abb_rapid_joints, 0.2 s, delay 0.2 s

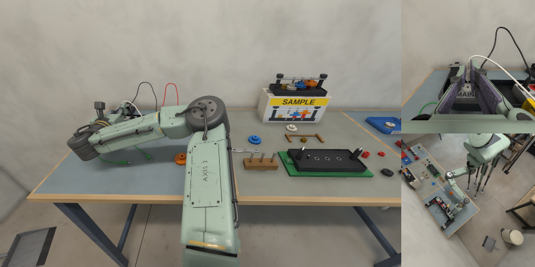R joints 9 108 -103 105 20 -91 -73, 838 326 105, 100 -1 -8, -1 -100 1, 9. Torso joints 549. Base. Head 0 38. Camera 242 0 441, 79 0 -61, 0 -100 0
MoveAbsJ [8.9,108.3,-103.3,105.3,20.1,-91.0,-73.4], vmax, fine, tool0;
g_MoveTo 8.7;
Set_torso [548.9];
Set_base [0.0,0.0,0.0];
Set_head [0.0,37.9];

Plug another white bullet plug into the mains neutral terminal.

MoveAbsJ [8.7,107.8,-103.7,105.2,19.7,-91.1,-73.1], vmax, fine, tool0;
g_MoveTo 0.0;
